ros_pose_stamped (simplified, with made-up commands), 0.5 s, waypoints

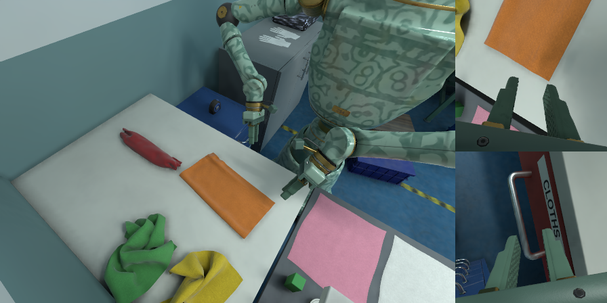R 339 -226 768, 42 37 -83, 89 3 46, 27. L 518 -7 855, 57 -27 -78, -82 -16 -54, 30. Base. Camera 854 4 1405, -50 -34 -79, -61 79 4
right_pose: {position: {x: 0.3386, y: -0.2262, z: 0.7679}, orientation: {x: 0.635, y: 0.715, z: 0.291, w: 0.035}}
right_gripper: {position: 0.0269}
left_pose: {position: {x: 0.5177, y: -0.0070, z: 0.8552}, orientation: {x: -0.691, y: 0.642, z: -0.317, w: 0.100}}
left_gripper: {position: 0.0302}
base: {forward: 0.0000, left: 0.0000, turn_left: 0.000}

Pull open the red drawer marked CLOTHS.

right_pose: {position: {x: 0.3359, y: -0.2157, z: 0.7230}, orientation: {x: 0.608, y: 0.717, z: 0.333, w: 0.073}}
left_pose: {position: {x: 0.5177, y: -0.0063, z: 0.8551}, orientation: {x: -0.691, y: 0.642, z: -0.317, w: 0.100}}
base: {forward: -0.0002, left: 0.0000, turn_left: 0.000}
